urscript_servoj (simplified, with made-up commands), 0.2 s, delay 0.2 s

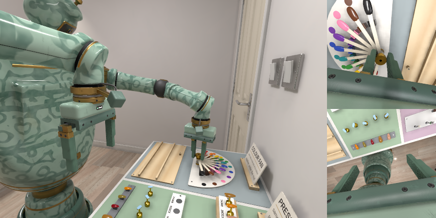R joints 123 40 -103 126 136 -98 113, 386 -141 179, 0 0 -100, 0 -100 0, 110. L joints 89 30 -86 76 114 -104 -20, 585 190 42, 0 0 -100, -99 15 0, 25. Torso joints 274. Base. Camera 652 -420 366, -32 92 -23, 94 34 2
right: servoj([2.1493, 0.7015, -1.7926, 2.2030, 2.3688, -1.7169, 1.9730])
right: rq_move(0)
left: servoj([1.5561, 0.5313, -1.5018, 1.3271, 1.9869, -1.8186, -0.3565])
left: rq_move(197)
set_torso([0.274])
set_base([0.000, 0.000, 0.0000])

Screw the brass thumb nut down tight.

right: servoj([2.1476, 0.6991, -1.7929, 2.1985, 2.3687, -1.7174, 1.9709])
left: servoj([1.5509, 0.5260, -1.4914, 1.2785, 1.9903, -1.8209, -0.4018])
left: rq_move(198)
set_base([0.000, 0.000, 0.0004])
